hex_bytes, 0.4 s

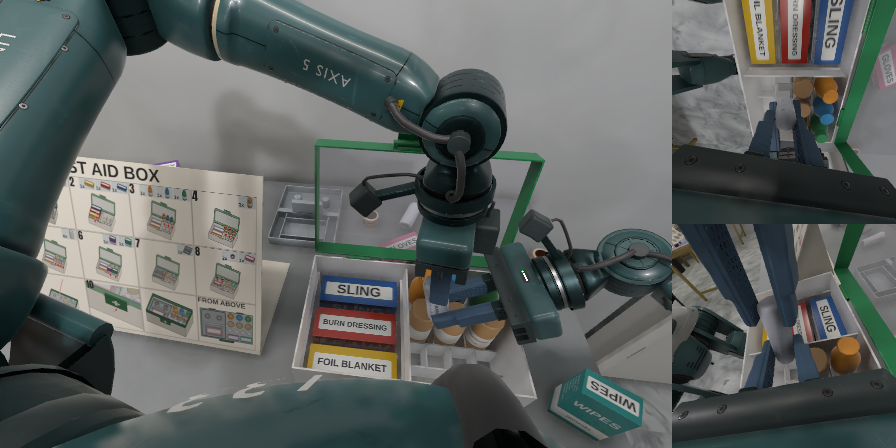R 138 390 210, -87 49 1, 6 9 99, 24. L 127 337 214, 13 99 -10, 36 5 93, 24. Base. Head 21 47. Camera 553, 0 73 68, 100 0 0

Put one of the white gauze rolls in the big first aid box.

7FE7F78007E88017F7982800800800800800800D22800800800800800
